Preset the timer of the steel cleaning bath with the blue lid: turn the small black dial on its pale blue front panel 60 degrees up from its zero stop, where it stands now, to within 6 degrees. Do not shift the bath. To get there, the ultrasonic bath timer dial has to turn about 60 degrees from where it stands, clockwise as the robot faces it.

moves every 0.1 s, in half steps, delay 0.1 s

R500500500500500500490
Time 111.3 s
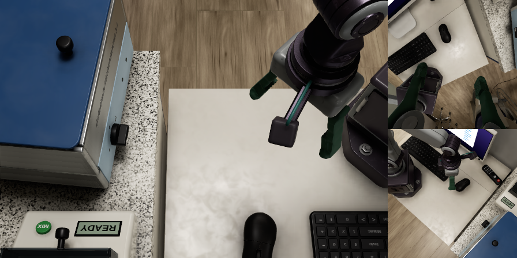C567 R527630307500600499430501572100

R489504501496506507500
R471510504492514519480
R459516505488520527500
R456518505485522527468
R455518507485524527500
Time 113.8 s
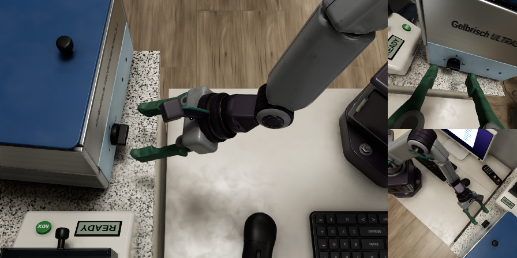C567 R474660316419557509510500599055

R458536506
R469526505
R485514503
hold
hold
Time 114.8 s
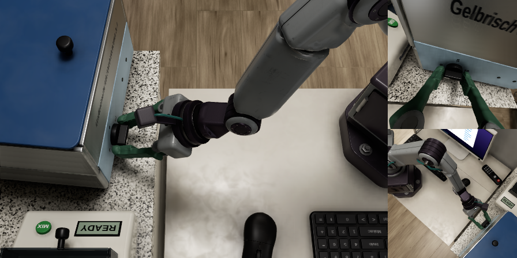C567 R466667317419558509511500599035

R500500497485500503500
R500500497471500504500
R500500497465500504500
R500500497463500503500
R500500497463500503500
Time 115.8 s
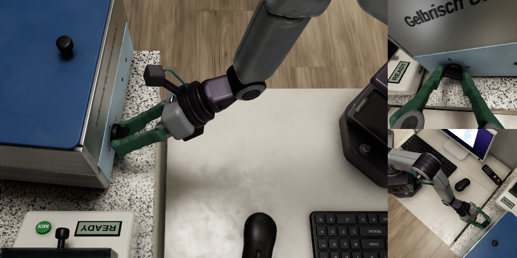C567 R465666315415548478510555583035

R501498498464500506500
R501498498464500506500
R501498498463500503500
R501498498463500503500
R501498498465500504500
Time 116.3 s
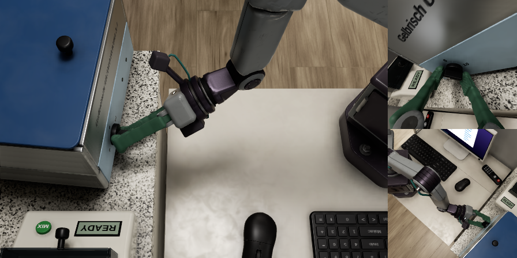C567 R465666315413534463507581559035

R500498500468500504500
R500500500479500503500
hold
hold
R502500501500500500516
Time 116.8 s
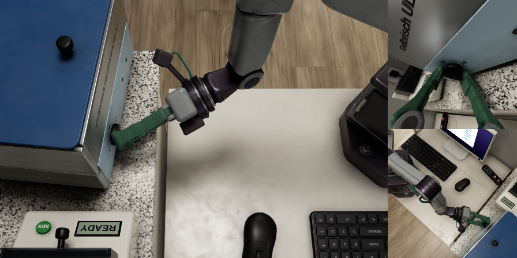C567 R465665315413524458505591541035

hold
hold
hold
R506500500502500501504
R545494493
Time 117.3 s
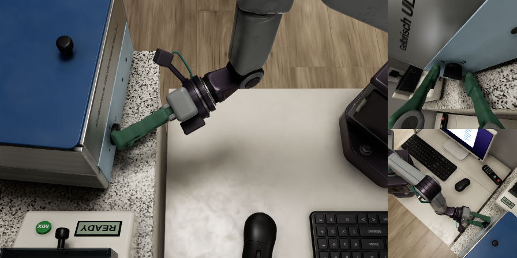C567 R466665315413524458505591542054

R583484489500500500534
R593462492
R584446497
R550460500
hold
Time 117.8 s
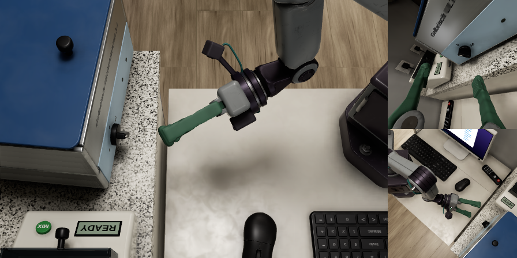C567 R486657314412524458505591542089

hold
hold
hold
hold
hold
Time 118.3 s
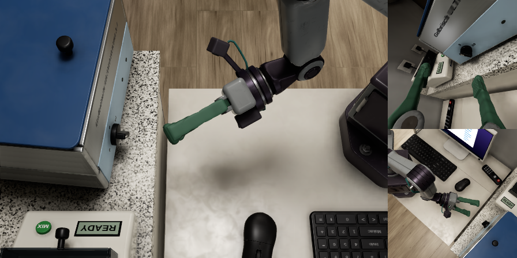C567 R486656314413524458505591542089

hold
hold
hold
hold
hold
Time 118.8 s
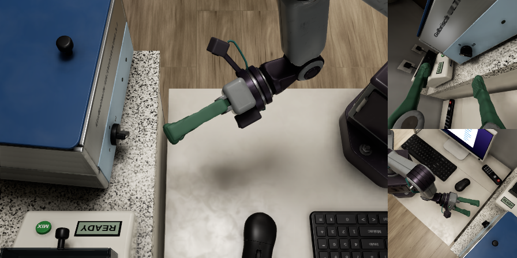C567 R486656314413524458505591542089

hold
hold
hold
hold
hold
